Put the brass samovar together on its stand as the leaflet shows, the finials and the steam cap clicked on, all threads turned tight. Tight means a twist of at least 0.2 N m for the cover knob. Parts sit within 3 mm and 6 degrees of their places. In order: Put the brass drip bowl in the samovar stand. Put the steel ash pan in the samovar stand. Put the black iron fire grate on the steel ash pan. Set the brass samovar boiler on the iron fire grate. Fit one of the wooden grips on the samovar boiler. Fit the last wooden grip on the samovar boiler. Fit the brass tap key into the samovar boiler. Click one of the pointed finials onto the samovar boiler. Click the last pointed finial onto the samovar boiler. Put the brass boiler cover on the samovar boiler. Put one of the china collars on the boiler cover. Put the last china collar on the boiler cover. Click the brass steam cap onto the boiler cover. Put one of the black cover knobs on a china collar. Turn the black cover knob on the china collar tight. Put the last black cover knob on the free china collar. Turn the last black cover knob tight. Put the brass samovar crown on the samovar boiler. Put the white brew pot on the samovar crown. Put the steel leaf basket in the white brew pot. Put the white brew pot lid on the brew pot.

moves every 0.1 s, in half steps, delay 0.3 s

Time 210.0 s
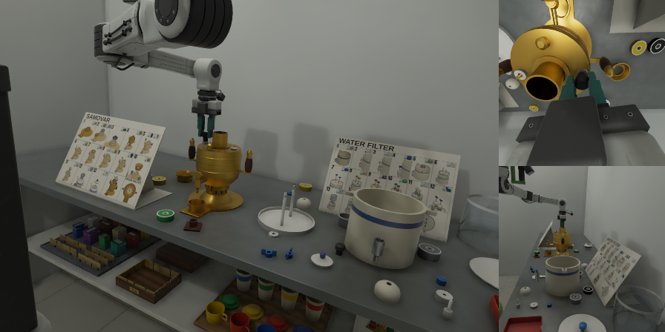C516 R466557532500600500405500532026e410488473

hold
hold
hold
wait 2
R500498500500492500500
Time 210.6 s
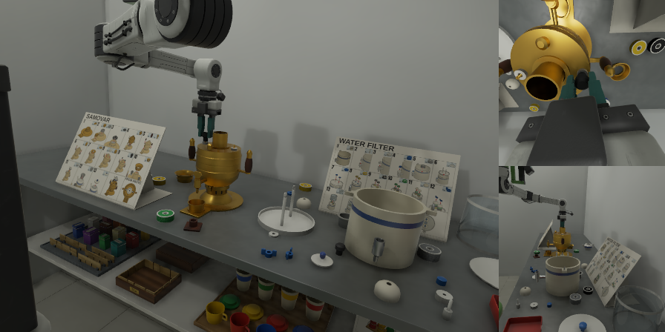C516 R466557532500600500405500532026e410488473

R500498500500454500500
R500500500500414500500e498504497
R499500498500394500500
R499498498500392500500
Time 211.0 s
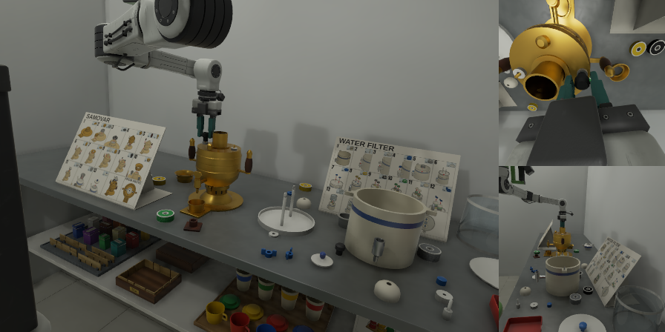C516 R466557533500600500403500526032e410488473

R500500500500390500500e502510499
R500500500500390500500
R500500500501390502500
R502500499500390500500e503510501
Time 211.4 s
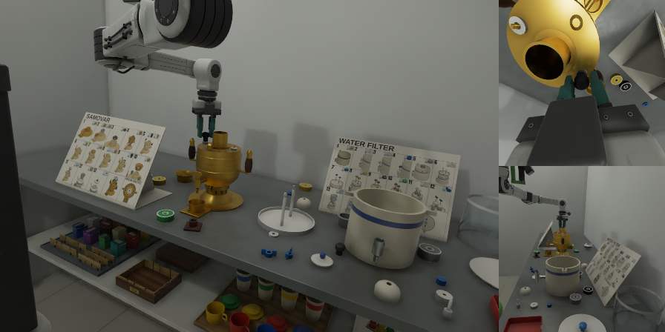C516 R466557533500600500412500452032e410490472

R502498499500390500500
R500498500500390500500
R500500500500390500500e502512499
R500500500500390500500
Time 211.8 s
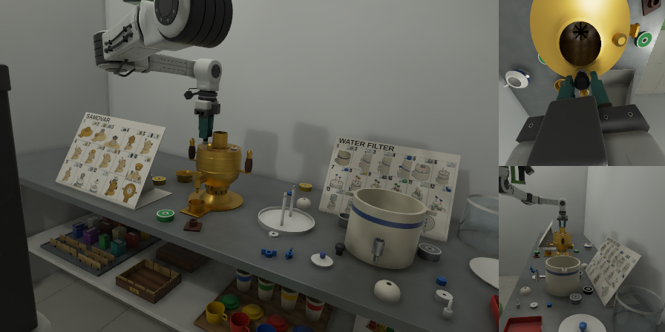C516 R466557533500600500474500403032e410492472

R499500498500390500500
R499500498500390500500e503514498
R500498500500390500500
R500500500500390500500e503514498
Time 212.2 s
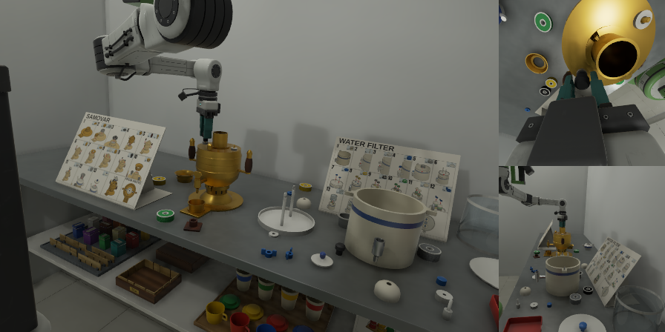C516 R466557533500600500552500415032e411495471

R500500500500390500500
R500498500500390500500e503516498
R502500499500390500500
R500500500500390500500e505518497
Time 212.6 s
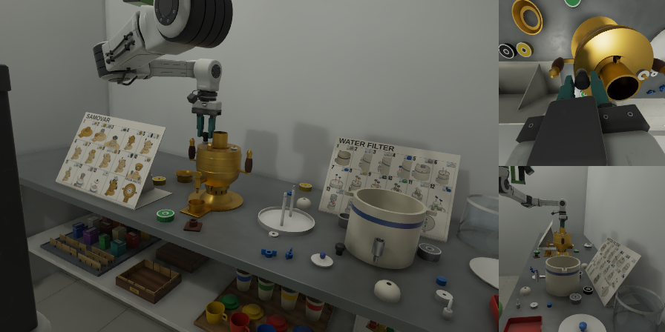C516 R466557533500600500598500480032e411498471

R500500500500390500500
R500500500500390500500
R500500500500390500500e508522497
R502498499500390500500
